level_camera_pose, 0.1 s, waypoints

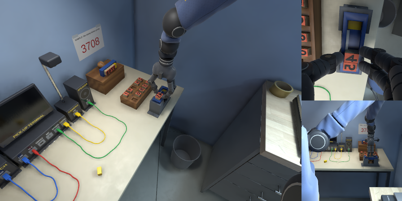R 84 542 559, -1 100 1, 90 1 -44, 27, tips 0 -26 177, 15 23 178, -15 24 178. Base. Camera 665, 4 74 67, 100 -6 0
R521636390499600501590501456027t500500500i500500500m500500500 B500500500

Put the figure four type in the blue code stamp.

R521632390499600501590501456034t500497500i500505500m500504500
